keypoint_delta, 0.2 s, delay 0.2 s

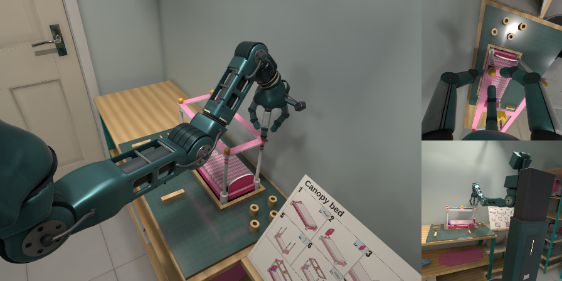R 171 511 702, 0 100 0, -97 0 -25, 36, tips 0 -26 153, 23 13 152, -23 13 152. Base. Camera 790, 1 62 78, 100 -2 0

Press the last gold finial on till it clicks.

R500489500504500500495500498t500500500i500500500m500500500 B500500500
